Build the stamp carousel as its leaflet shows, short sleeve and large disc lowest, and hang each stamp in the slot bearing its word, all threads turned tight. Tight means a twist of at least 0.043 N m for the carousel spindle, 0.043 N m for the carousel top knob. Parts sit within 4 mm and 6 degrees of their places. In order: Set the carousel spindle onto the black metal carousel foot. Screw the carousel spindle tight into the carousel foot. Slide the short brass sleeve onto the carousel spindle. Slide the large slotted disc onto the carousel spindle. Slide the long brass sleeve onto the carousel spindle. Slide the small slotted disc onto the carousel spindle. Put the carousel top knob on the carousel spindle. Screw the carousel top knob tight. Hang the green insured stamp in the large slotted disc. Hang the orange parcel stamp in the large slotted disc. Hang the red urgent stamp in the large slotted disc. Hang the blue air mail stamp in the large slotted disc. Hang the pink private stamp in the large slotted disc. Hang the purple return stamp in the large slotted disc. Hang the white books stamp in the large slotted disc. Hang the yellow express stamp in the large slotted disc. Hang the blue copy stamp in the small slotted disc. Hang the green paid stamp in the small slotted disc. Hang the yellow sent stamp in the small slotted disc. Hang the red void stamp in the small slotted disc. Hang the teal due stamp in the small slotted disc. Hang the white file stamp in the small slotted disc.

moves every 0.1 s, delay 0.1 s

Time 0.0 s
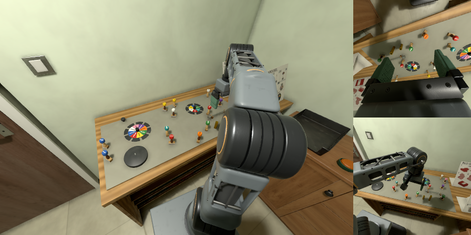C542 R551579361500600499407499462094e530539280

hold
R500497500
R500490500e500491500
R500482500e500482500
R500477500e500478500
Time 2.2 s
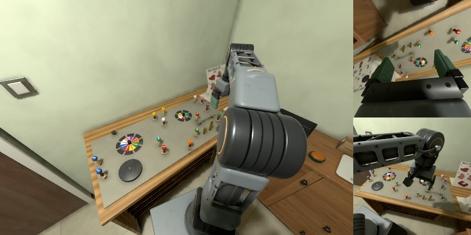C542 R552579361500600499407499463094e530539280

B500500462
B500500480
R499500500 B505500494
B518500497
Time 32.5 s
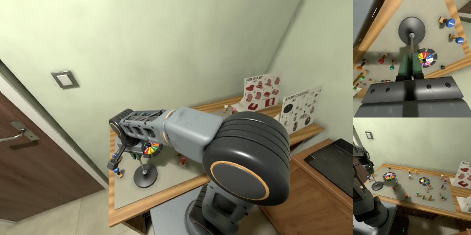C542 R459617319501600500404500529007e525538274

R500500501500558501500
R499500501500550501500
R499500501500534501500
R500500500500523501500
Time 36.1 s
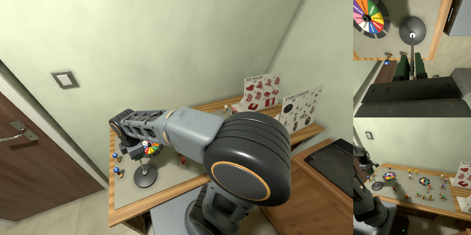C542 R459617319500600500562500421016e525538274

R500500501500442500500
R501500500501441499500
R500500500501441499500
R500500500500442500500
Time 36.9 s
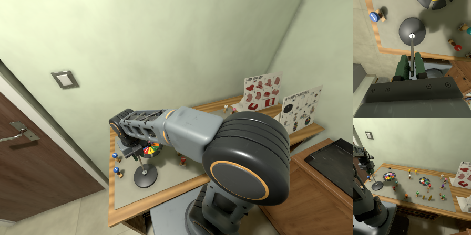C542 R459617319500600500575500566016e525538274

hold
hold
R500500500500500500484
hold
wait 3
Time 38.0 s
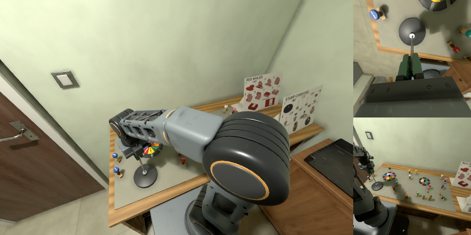C542 R459617319500600500574500568007e525538274

R500500500500538500500
R500500500500553500500
R500500500500557500500
R500500500500559501500
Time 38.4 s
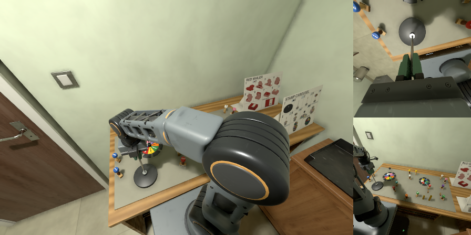C542 R459617319501600500599499515007e525538274

R500500500500559501500
R499500500499558501500
R499500500499558501500
R499500500500559501500
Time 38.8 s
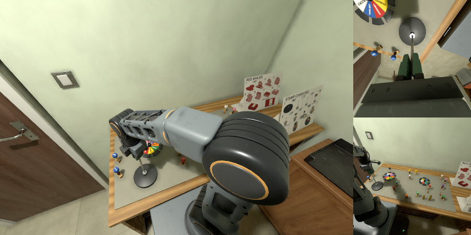C542 R459617319501600500573499432007e524538274

R499500500500559501500
R499500500500559501500
R499500500500559501500
R499500501500559501500
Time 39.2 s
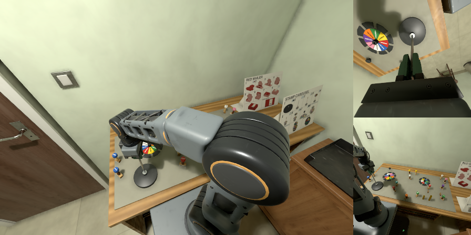C542 R459617319501600500492500400007e524538274

R499500501500558501500
R499500501500558501500
R499500501500559501500
R499500501500559501500
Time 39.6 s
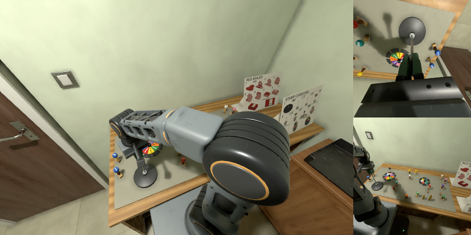C542 R459617319500600500418500443007e525538274

R499500501500558501500
R499500501500558501500
R499500501500559501500
R500500501500559501500
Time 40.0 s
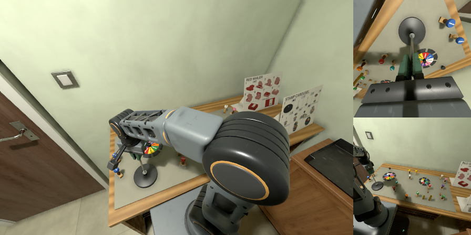C542 R459617319501600500404501529007e525538274

R500500501500559501500
R500500501500558501500
R500500501500558501500
R500500501500558501500
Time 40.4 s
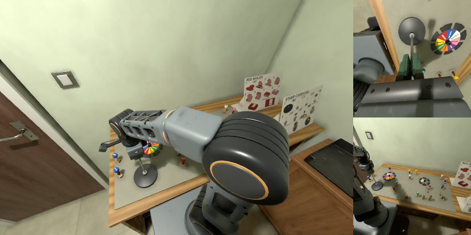C542 R459617319501600500463500593007e525538274

R500500501500559501500
R500500500500546501510
R500500500501522500508
hold
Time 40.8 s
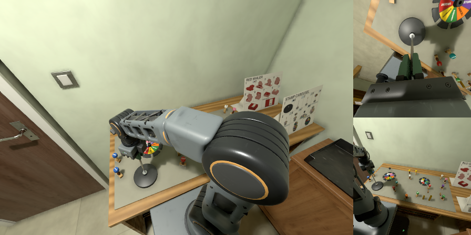C542 R459617319500600500535500594007e525538274

hold
hold
hold
R500500500500486500500
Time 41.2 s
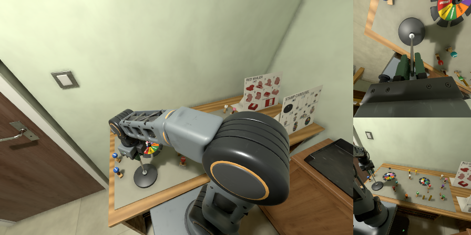C542 R459617319501600500536499593015e525538274

R500500500500463500500
R500499500500447500500
R500499500500442500500
R500500501500442500500
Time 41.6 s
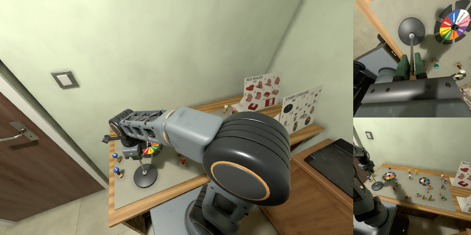C542 R459617319500600500478500597015e525538274

R500500501500442500500
R500500500500441500500
R500500500501441499500
R500500500501441499500
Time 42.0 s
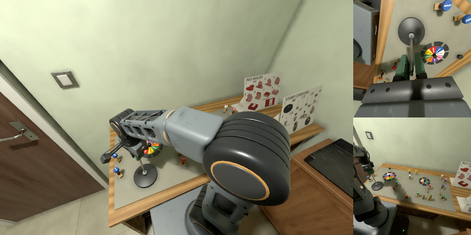C542 R459617319500600500410500544015e525538274

R500500500500441500500
R500500500500442500500
R500500500500442500500
R500500500500441499500
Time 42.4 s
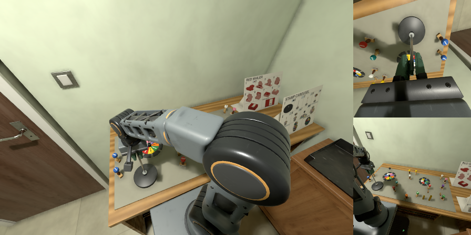C542 R459617319500600500410500457015e525538274

R500500500501441499500
R500500500501442500500
R501500500500442500500
R501500500500441500500
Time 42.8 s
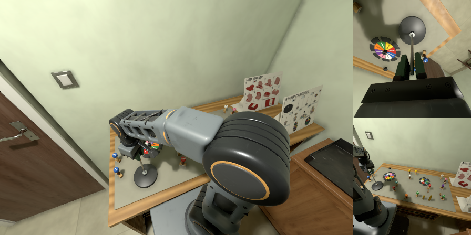C542 R459617319500600500477500403015e525538274

R500500500500441500500
R500500500501441499500
R500500500501442499500
R500500500500442500500
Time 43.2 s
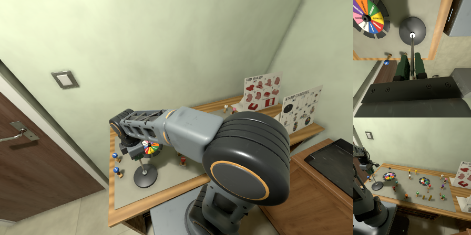C542 R459617319500600500562500422015e525538274

R500500500500442500500
R500500500501442500500
R500500500501441500500
R500500500500441499500
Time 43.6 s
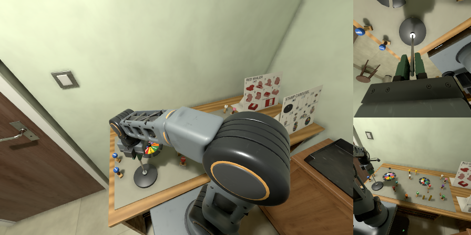C542 R459617319500600500600500499015e525538274

R500500500500442499500
R500500500500455500500
R500499500500479500500
R500499500500495500500
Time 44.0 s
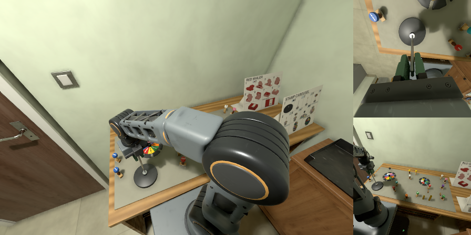C542 R459617319500600500575500566015e525538274

R500500500
hold
R500500500500500500484
hold
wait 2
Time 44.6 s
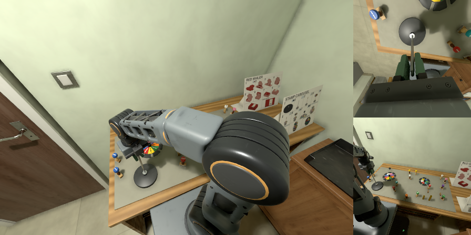C542 R459617319500600500574500568015e525538274

hold
R500500500
R500500500500514500500
R500500500500537500500
